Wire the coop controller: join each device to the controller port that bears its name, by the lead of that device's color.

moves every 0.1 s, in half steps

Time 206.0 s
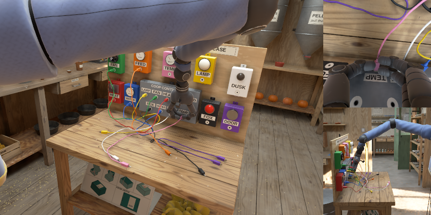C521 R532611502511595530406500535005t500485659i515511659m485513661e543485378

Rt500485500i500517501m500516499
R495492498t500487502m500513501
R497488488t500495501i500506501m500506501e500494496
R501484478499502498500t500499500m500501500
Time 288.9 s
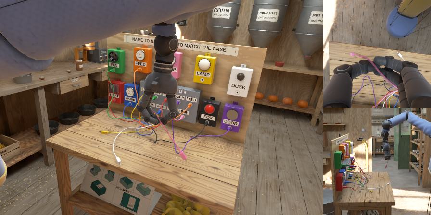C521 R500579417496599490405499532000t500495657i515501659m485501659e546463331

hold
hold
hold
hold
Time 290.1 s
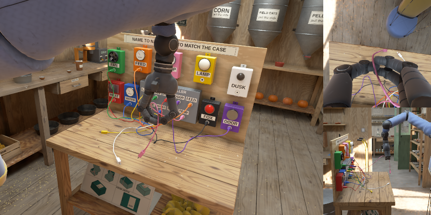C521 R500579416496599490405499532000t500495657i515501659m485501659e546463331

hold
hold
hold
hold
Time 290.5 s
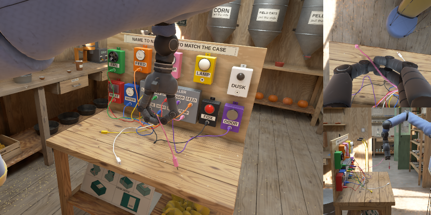C521 R500579416496599490405499532000t500495657i515501659m485501659e546463331

hold
hold
hold
hold
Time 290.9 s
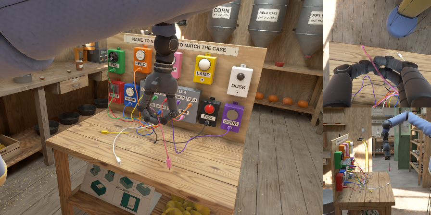C521 R500579416496599490405499532000t500495657i515501659m485501659e546463331

hold
hold
hold
hold
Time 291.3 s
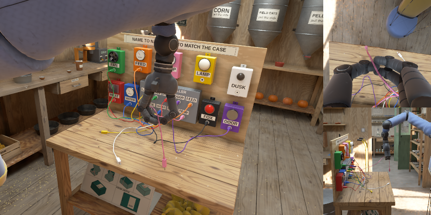C521 R500579416496599490405499532000t500495657i515501659m485501659e546463331

hold
hold
hold
hold
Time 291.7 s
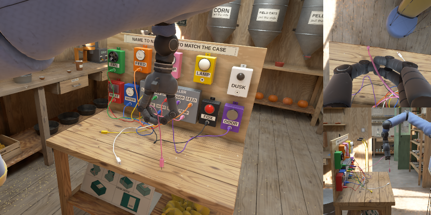C521 R500579416496599490405499532000t500495657i515501659m485501659e546463331

hold
hold
hold
hold
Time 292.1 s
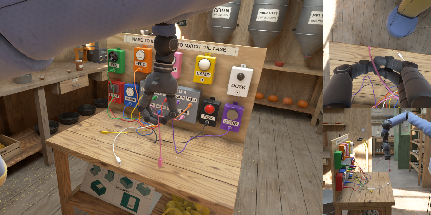C521 R500579416496599490405499532000t500495657i515501659m485501659e546463331

hold
hold
hold
hold
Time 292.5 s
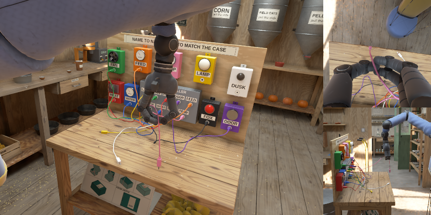C521 R500579416496599490405499532000t500495657i515501659m485501659e546463331

hold
hold
hold
hold
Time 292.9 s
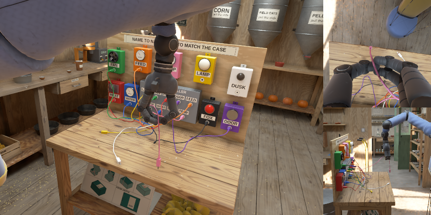C521 R500579416496599490405499532000t500495657i515501659m485501659e546463331

hold
hold
hold
hold
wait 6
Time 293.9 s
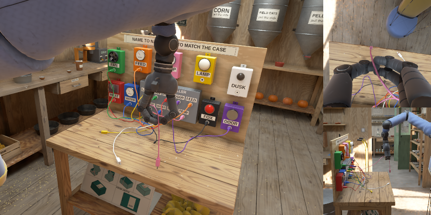C521 R500579416496599490405499532000t500495657i515501659m485501659e546463331

hold
hold
hold
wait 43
R503496501502496499500
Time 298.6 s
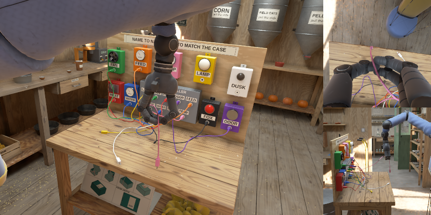C521 R501579417496599490405499532000t500495657i515501659m485501659e546463331

R510496502502494499500
R518496505502490499500
R526494508504486498500
R535494511504482500500e501502482
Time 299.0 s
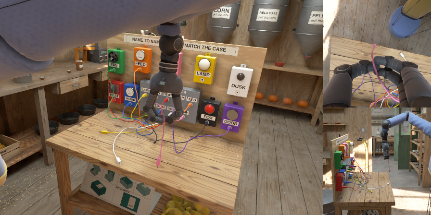C521 R506579418497600492403499523000t500495657i515501659m485501659e547464329

R542492512506478499500
R546492515505476498500
R548496514505476498500
R547500516505476498500
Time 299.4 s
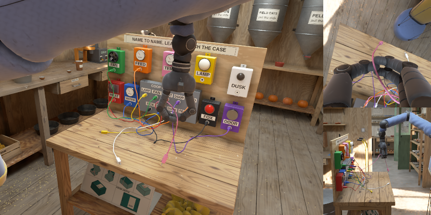C521 R517578422498600495400498505000t500495657i515501659m485501659e547465325

R546504515507476497500
R544510515507474497500
R543516514507476497500e504514489
R537522514505480498500
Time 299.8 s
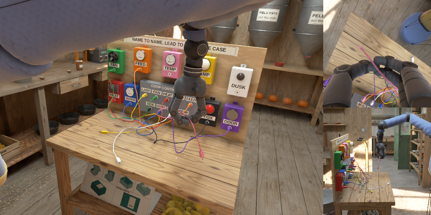C521 R526581425499600499401499488000t500495657i515501659m485501659e548467323

R533524514505482498500
R525524511
R515520509
R509512505
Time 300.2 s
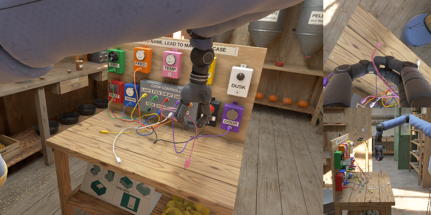C521 R533587428500600501402500480000t500495657i515501659m485501659e549470324

R503506503
hold
R497498499
hold
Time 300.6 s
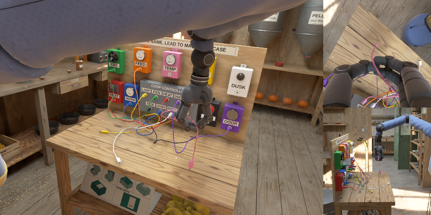C521 R534588428500600501402500480000t500495657i515501659m485501659e549471324

hold
hold
hold
hold
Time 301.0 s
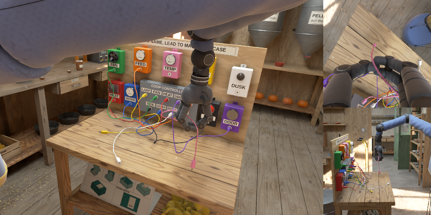C521 R534588428500600501402500480000t500495657i515501659m485501659e549471324

hold
hold
hold
hold
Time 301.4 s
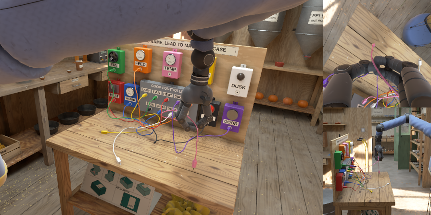C521 R534588428500600501402500480000t500495657i515501659m485501659e549471324

hold
hold
hold
hold
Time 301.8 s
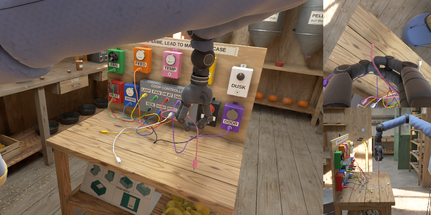C521 R534588428500600501402500480000t500495657i515501659m485501659e549471324

hold
hold
hold
R502498504500498500500
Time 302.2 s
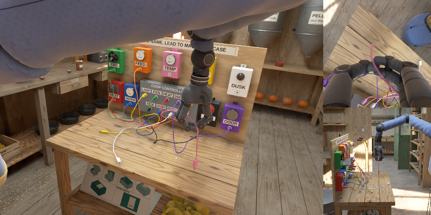C521 R534588428500600501402500480000t500495657i515501659m485501659e549471324

R508500512
R514502518499496498500
R521504523499494498500
R524512529500492500500e500502529
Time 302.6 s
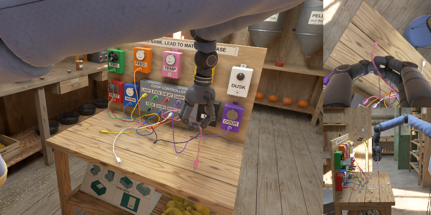C521 R537590432500600501403500477000t500495657i515501659m485501659e549471328

R523522531500492500500e500504535
R507534521499492498500
R490544507501490497500e512538512
R475546498502490499500e516556502
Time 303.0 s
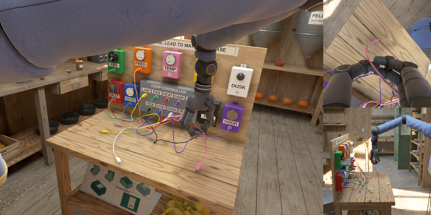C521 R539599436500600500405500469000t500495657i515501659m485501659e550474335

R468544492502492499500e512542501
R463540490500492500500
R458536490500490500500
R457536491500490500500
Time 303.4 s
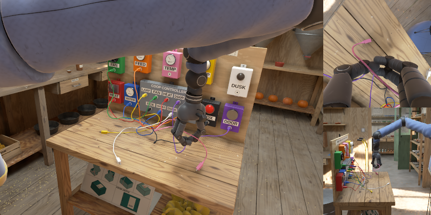C521 R532607435500600500407500463000t500495657i515501659m485501659e552480336

R458536490500492500500
R460536489500492500500e509540500
R459536487500490500500e511552500
R459536487e508538503
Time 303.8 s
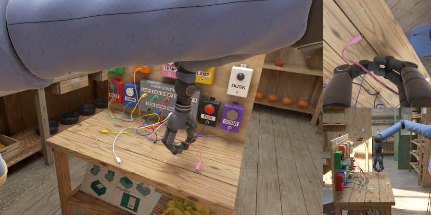C521 R522617432501600500410500456000t500495657i515501659m485501659e553488338

R460532489500496500500e503518507
R465526491
R472518491
R482512493
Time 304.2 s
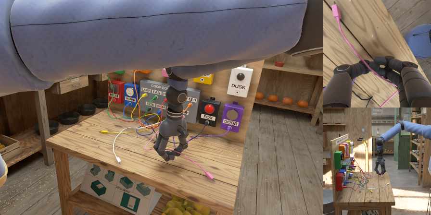C521 R516623431501600500411501455000t500495657i515501659m485501659e553491340

R488508497
R493502499
hold
hold
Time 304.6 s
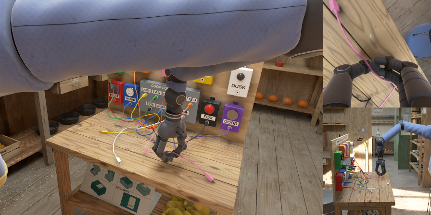C521 R515624430501600500411500455000t500495657i515501659m485501659e553492341

hold
hold
hold
hold
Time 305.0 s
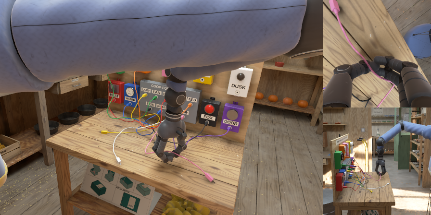C521 R515624430500600500411500455000t500495657i515501659m485501659e553492341

hold
hold
hold
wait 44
R496500500500492500500t500512491i500491493m500490493
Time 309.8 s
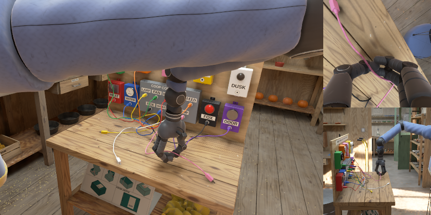C521 R515624430500600500411500455000t500495657i515501659m485501659e553492341

R496502500500484500500t500497498i500506499m500506498
R496504502500476500500t500480502i500521501m500524501e505522496
R496506502500470500500t500478502i500527501m500529501e508530488
R498508501502468499500t500477503i500524502
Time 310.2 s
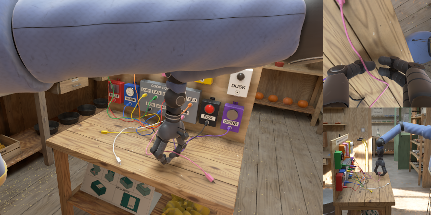C521 R515626431500600500420500440016t500480658i515517659m485519660e554495341

R497508499502466499500t500487501i500515501
R496508502500466500500
R495508502500468500500
R496506502500470500500
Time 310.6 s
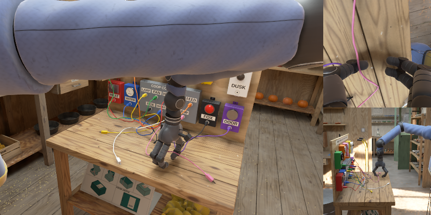C521 R515628431500600500438500422042t500467659i515531660m485531660e554496341

R496504502500476500500
R496502500502482499500
R496500500502488499500
R497500499500494500500
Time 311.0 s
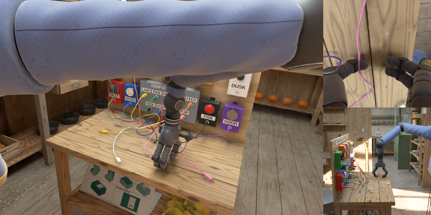C521 R514629431500600501450500413042t500467659i515532660m485531660e554497342

hold
hold
R497494499
R497488499
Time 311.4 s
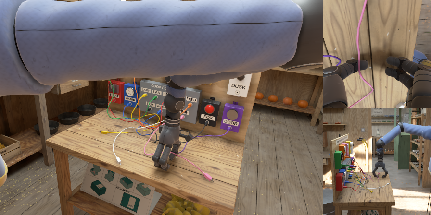C521 R514630431500600500451500413042t500467659i515532660m485531660e554497342

R497482499
R497470499
R498460501e498478490
R498454501e498478490
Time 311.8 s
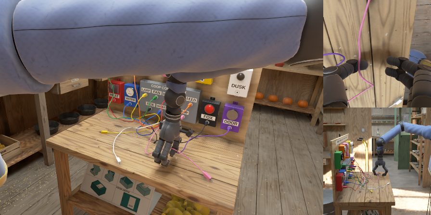C521 R514625431500600500451500413042t500467659i515532660m485531660e554494340

R496456500e500486489
R496466500e500492491
R497478499e499494494
R499488498
